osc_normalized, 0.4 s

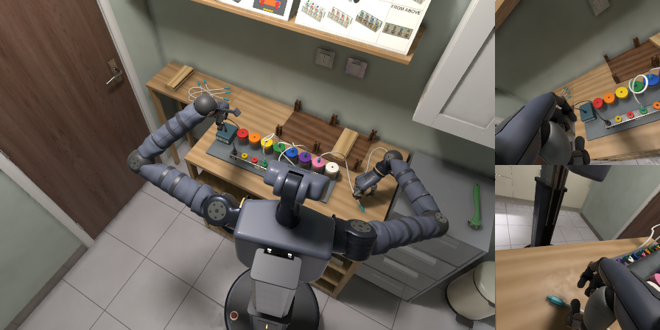R 418 -300 926, -19 -10 -98, -47 89 0, 10, tips 18 29 106, 18 65 108, 7 43 75, -10 40 67, -22 39 60. L 421 322 1251, 0 1 -100, -100 0 0, 15, tips 17 -26 106, 17 -68 108, 7 -44 74, -10 -41 66, -21 -39 60. Base. Camera -403 -20 2204, 56 17 -81, 26 -97 -3

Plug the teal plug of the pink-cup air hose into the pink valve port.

[-0.001, 0.002, -0.133, -0.007, -0.002, 0.048, 0.79, 0.000, 0.000, 0.000, 0.000, 0.000, 0.000, 0.000, 0.000, 0.000, 0.000, 0.000, 0.000, 0.000, 0.000, 0.000, 0.000, 0.000, 0.000, 0.000, 0.000, 0.000, 0.69, 0.000, 0.000, 0.000, 0.000, 0.000, 0.000, 0.000, 0.000, 0.000, 0.000, 0.000, 0.000, 0.000, 0.000, 0.000, 0.000, 0.000, 0.000]
